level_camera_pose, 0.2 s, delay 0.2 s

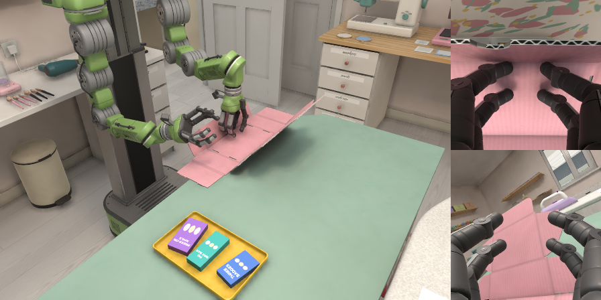R -62 564 963, 88 -33 -34, -16 46 -87, 50, tips 18 -33 147, 18 33 147, -18 33 146, -18 -33 146. L 11 694 1141, 0 100 0, 62 0 78, 30, tips 19 23 147, 18 -23 146, -18 -23 146, -18 22 146. Base. Camera 1517, -2 57 82, 100 3 0
R485641491588467466484546413050t500500500i500500500m500500500r500500500 L503673535500600500562500578030t500500500i500500500m500500500r500500500 B500500500

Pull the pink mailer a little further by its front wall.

R489644480594467490503537407050t500499500 L506672535500600500562500578030
